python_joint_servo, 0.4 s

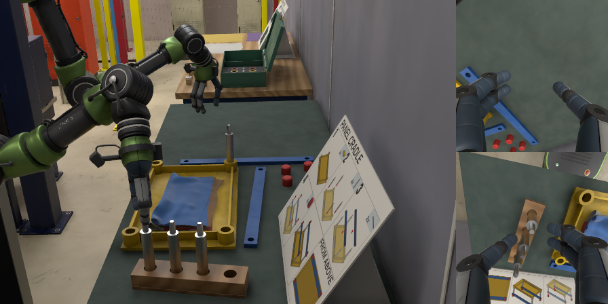R joints 0 -2 125 -40 -105 -123, 436 -285 172, 0 0 -100, -29 96 0, 42, tips 0 -30 145, 12 29 147, -12 29 147. L joints 26 7 108 -19 -79 -152, 490 456 132, 0 0 -100, 56 83 -1, 60, tips 0 39 145, 12 -38 146, -12 -38 147. Torso joints 717. Base. Camera 671 -1145 668, -7 91 -40, 100 6 -4
right.servo_j([-0.008, -0.032, 2.174, -0.693, -1.836, -2.153])
right.gripper.move(0.042)
right.move_thumb(0.000, -0.030, 0.145)
right.move_index(0.012, 0.029, 0.147)
right.move_middle(-0.012, 0.029, 0.147)
left.servo_j([0.448, 0.116, 1.877, -0.331, -1.379, -2.658])
left.gripper.move(0.060)
left.move_thumb(0.000, 0.039, 0.145)
left.move_index(0.012, -0.038, 0.146)
left.move_middle(-0.012, -0.038, 0.147)
torso.move(0.717)
base.move(0.000, 0.000, 0.000)

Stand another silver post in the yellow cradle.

right.servo_j([-0.003, -0.061, 2.117, -0.687, -1.774, -2.089])
left.gripper.move(0.061)
left.move_thumb(0.000, 0.040, 0.146)
left.move_index(0.012, -0.039, 0.146)
left.move_middle(-0.012, -0.039, 0.147)
